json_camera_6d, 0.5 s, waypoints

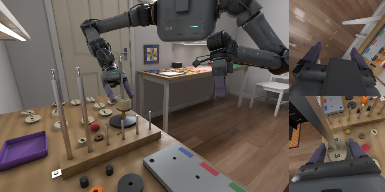R -90 3 595, 42 82 -39, -84 18 -52, 71. L 301 -10 584, 3 100 -5, -51 -3 -86, 94. Base. Camera 297, -2 -95 -31
{"right": {"position": [-0.090, 0.003, 0.595], "rotation": [0.354, -0.540, -0.764, -0.837, 0.181, -0.516], "gripper": 0.071}, "left": {"position": [0.301, -0.010, 0.584], "rotation": [0.858, -0.057, -0.511, -0.513, -0.027, -0.858], "gripper": 0.094}, "base": [0.000, 0.000, 0.000]}

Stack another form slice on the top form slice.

{"right": {"position": [-0.149, -0.021, 0.669], "rotation": [0.365, -0.541, -0.758, -0.828, 0.183, -0.529], "gripper": 0.066}, "left": {"position": [0.301, -0.010, 0.584], "rotation": [0.858, -0.057, -0.511, -0.513, -0.027, -0.858], "gripper": 0.094}, "base": [0.000, 0.000, 0.000]}
